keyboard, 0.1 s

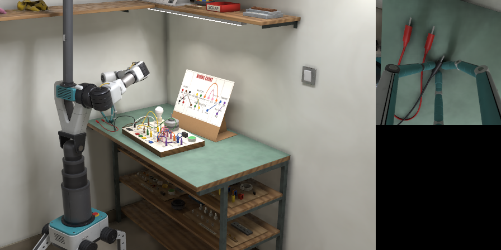R -514 1104 3144, 0 100 0, 93 0 36, 13, tips 0 -13 199, 10 8 199, -11 7 199. Base. Camera 1935, 0 34 94, 100 0 0

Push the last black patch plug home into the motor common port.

> r2 x13 thumb 0 1 -1 index -1 -1 -1 middle 2 -1 -1
